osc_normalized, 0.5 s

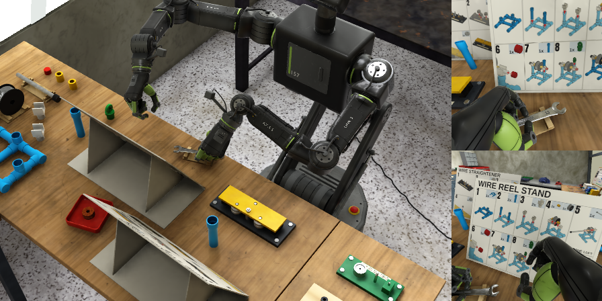R 555 -283 146, 2 52 -85, 100 -1 1, 8, tips 18 31 107, 18 63 108, 7 44 74, -10 40 66, -22 39 59. L 504 -139 22, 15 -51 -85, -94 -34 3, 2, tips 19 -33 107, 19 -57 108, 6 -44 65, -10 -42 58, -22 -41 52. Base. Camera 1493 802 1497, -52 -44 -73, -63 78 -2

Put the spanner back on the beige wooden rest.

[0.000, 0.000, 0.000, 0.000, 0.000, 0.000, 0.85, 0.000, 0.000, 0.000, 0.000, 0.000, 0.000, 0.000, 0.000, 0.000, 0.000, 0.000, 0.000, 0.000, 0.000, 0.000, 0.002, 0.002, -0.037, -0.004, 0.009, 0.001, 1.00, 0.000, 0.000, 0.000, 0.000, 0.000, 0.000, 0.000, 0.000, 0.000, 0.000, 0.000, 0.000, 0.000, 0.000, 0.000, 0.000, 0.000, 0.000]
